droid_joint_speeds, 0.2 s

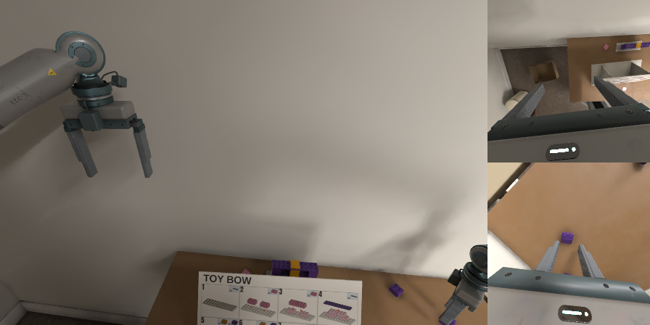R joints 43 68 -65 74 -101 68 -35, 522 -634 811, -1 0 -100, -63 78 1, 48. L joints 98 47 -70 95 -81 115 -128, 598 311 1279, 0 0 -100, 0 -100 0, 128. Torso joints 818. Base. Camera 146 0 1569, 86 2 -50, 2 -100 0

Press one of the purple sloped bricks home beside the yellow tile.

[-0.03, 0.02, 0.01, -0.05, 0.03, -0.05, -0.05, 0.62, 0.00, 0.00, 0.00, 0.00, 0.00, 0.00, 0.00, 0.00, 0.000, 0.000, 0.000, 0.00]
